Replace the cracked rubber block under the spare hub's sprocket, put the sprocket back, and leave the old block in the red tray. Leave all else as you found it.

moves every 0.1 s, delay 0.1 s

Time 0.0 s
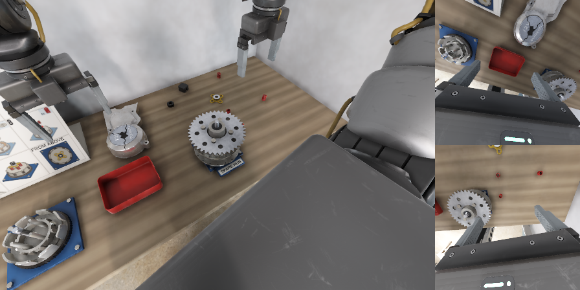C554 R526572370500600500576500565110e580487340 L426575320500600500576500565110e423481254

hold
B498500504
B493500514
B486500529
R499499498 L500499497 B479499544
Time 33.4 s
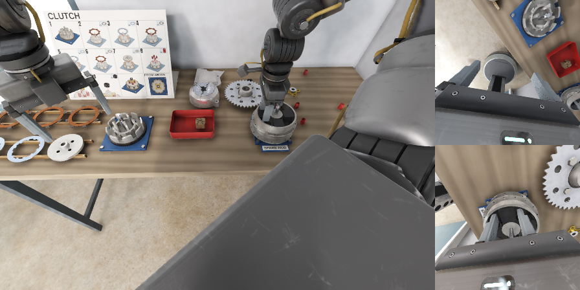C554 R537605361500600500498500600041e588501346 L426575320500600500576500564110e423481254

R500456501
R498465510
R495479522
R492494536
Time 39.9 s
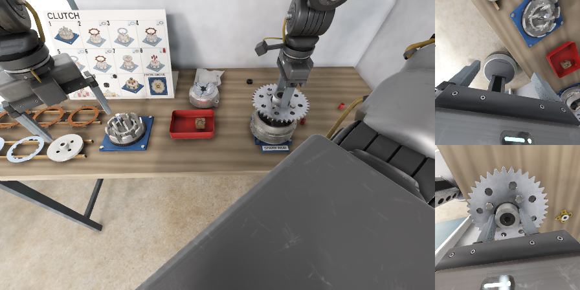C554 R547593361500600499498501600048e599500337 L426575319500600500576500564110e423481254

hold
hold
R499496499
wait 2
R500502498
R500509499
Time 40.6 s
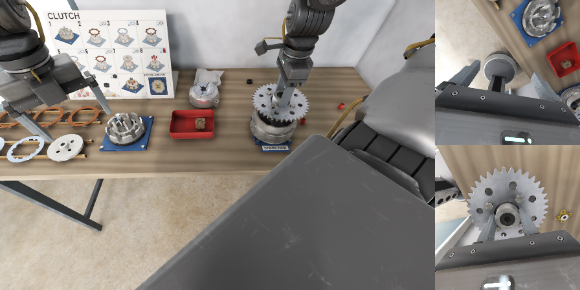C554 R546593361500600500498500600048e599500338 L426575319500600500576500564110e423481254

R500515499
R499515499
R499513499
R499508499
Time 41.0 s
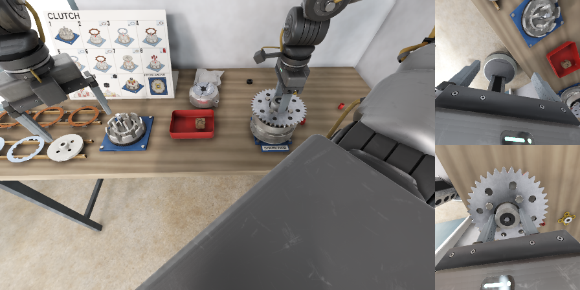C554 R546599361500600500498500600048e599503340 L426575319500600500576500564110e423481254

R500505498
R500503498
R500501499
hold
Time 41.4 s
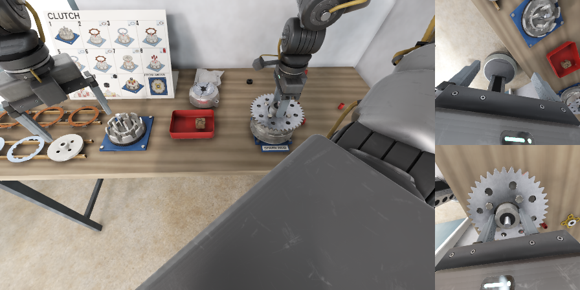C554 R547603361500600500498500600048e598506342 L426575320500600500576500564110e423481254

R499499499
hold
hold
R500497500
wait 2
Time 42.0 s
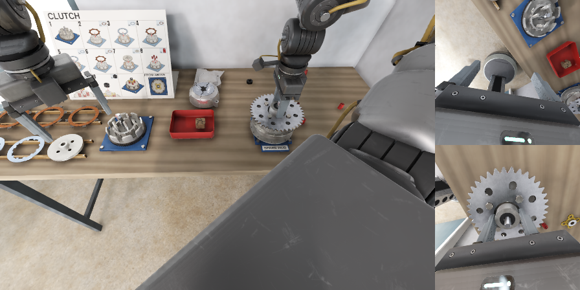C554 R547603361500600500498500600048e598506342 L426575320500600500576500564110e423481254

hold
R500496499
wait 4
R499499499500500500527
hold
hold
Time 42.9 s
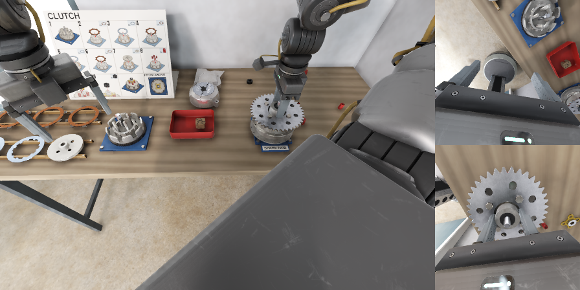C554 R547603361500600500498500600048e598506342 L426575320500600500576500564110e423481254

R500500500
hold
hold
R500495499
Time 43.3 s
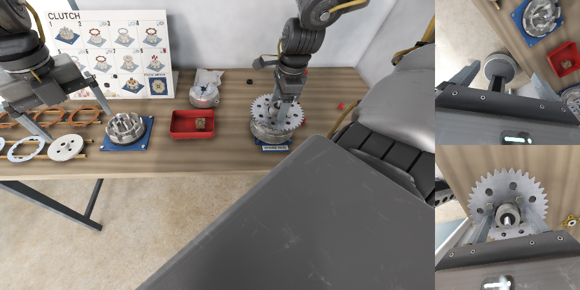C554 R547603361500600500498500600075e598506342 L426575320500600500576500564110e423481254

R500485499
R500472499
R502459500
R511455505
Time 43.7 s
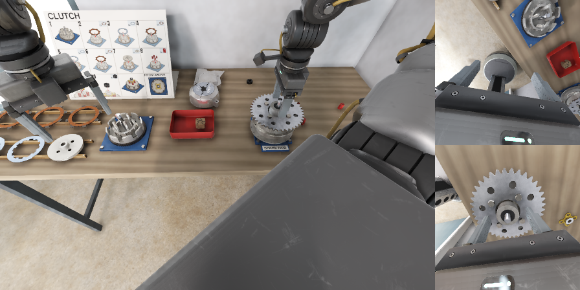C554 R547598361500600500498500600075e599503340 L426575320500600500576500564110e423481254

R525460511
R538472517e514485471
R546482521e512487474
R544488520
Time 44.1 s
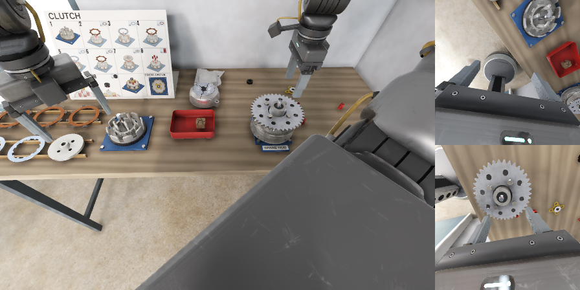C554 R555583365499600500498500600075e604496330 L426575320500600500576500565110e424481255

R533492515
R519496509
R508499504
hold
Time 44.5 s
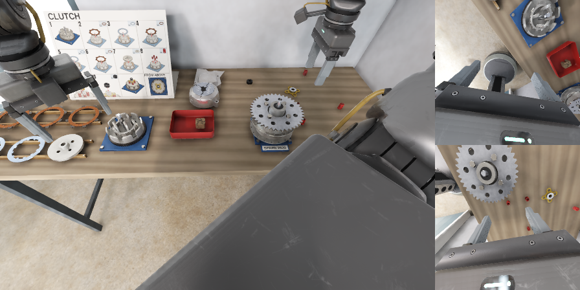C554 R569579371499600500498500600075e607495324 L426575320500600500576500564110e423481254

R500500500
hold
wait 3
R500500501
hold
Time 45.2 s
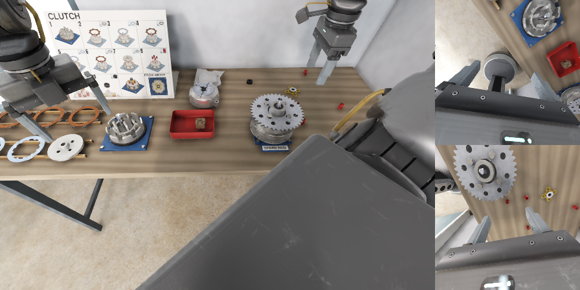C554 R569579371500600500498500600075e607494324 L426575320500600500576500564110e423481254

hold
hold
R499500499
hold
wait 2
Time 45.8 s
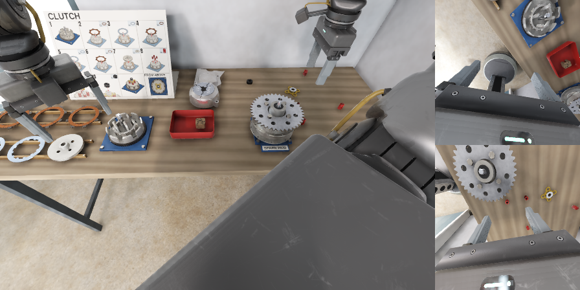C554 R569579372500600500498500600075e607495324 L426575320500600500576500564110e423481254

hold
hold
hold
hold
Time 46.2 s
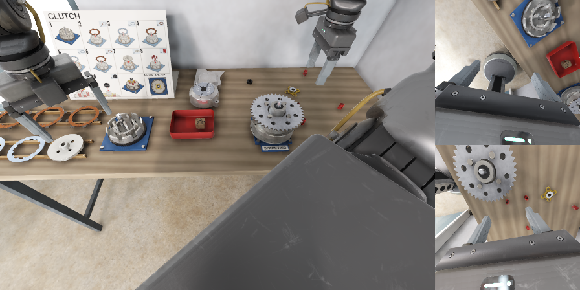C554 R569579372500600500498500600075e607495324 L426575320500600500576500564110e423481254

hold
hold
hold
hold
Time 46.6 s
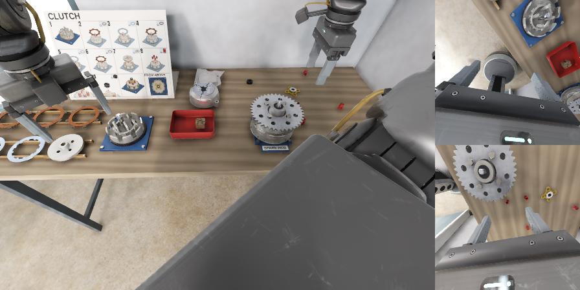C554 R569579372500600500498500600075e607495324 L426575320500600500576500564110e423481254

done
